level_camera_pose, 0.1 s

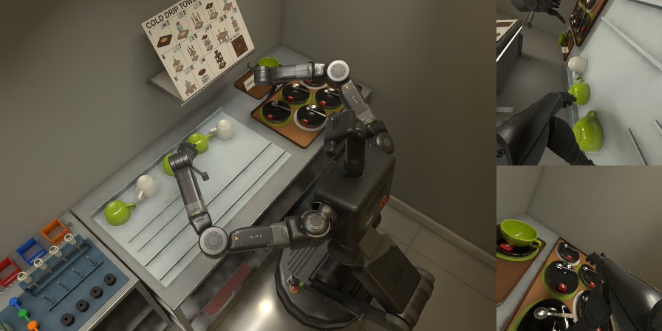R 161 1146 1266, 18 97 16, 73 -24 65, 96, tips 15 -36 106, 21 129 107, 4 131 108, -13 131 104, -31 125 84. L -254 1176 848, -41 90 18, -41 0 -91, 96, tips 15 22 118, 21 -116 119, 4 -116 120, -12 -117 116, -28 -113 96. Base. Camera 1284, 0 81 58, 100 0 0
R540786566518597516573476565096t500500500i500500500m500500500r500500500l500500500 L436794462459590518459500409096t500500500i500500500m500500500r500500500l500500500 B500500500

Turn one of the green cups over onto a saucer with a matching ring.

R540785564512599512574483565096t500508507i500492507m500491507r500491508l502493508 L434796464460590518459500409096t500501500i500500499m500499499l500499499
